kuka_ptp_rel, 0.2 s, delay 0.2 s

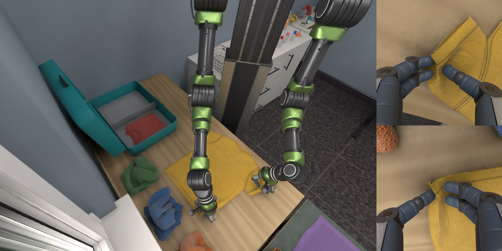R joints -9 23 49 33 -44 125, 620 -95 15, -1 -1 -100, -70 -71 2, 13, tips 0 -14 142, 12 15 144, -12 15 144. L joints 1 3 77 36 -96 67, 441 162 15, 0 2 -100, -37 -93 -2, 13, tips 0 13 141, 12 -17 144, -12 -16 144. Torso joints 748. Base. Camera 899 -142 942, -63 -10 -77, -20 98 3

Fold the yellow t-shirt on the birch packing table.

R: PTP_REL {A1 0.18, A2 -0.43, A3 0.60, A4 0.00, A5 -0.24, A6 -0.07}
R: GRIP(0.0)
R: SET_thumb({thumb_x 0.0, thumb_y -4.8, thumb_z 5.5})
R: SET_index({index_x 0.0, index_y 3.0, index_z 3.0})
R: SET_middle({middle_x 0.0, middle_y 3.3, middle_z 2.8})
L: PTP_REL {A1 -0.32, A2 -0.09, A3 0.12, A4 0.07, A5 0.17, A6 0.27}
L: GRIP(0.0)
L: SET_thumb({thumb_x 0.0, thumb_y 3.8, thumb_z 5.6})
L: SET_index({index_x 0.0, index_y -2.4, index_z 2.9})
L: SET_middle({middle_x 0.0, middle_y -2.6, middle_z 2.9})
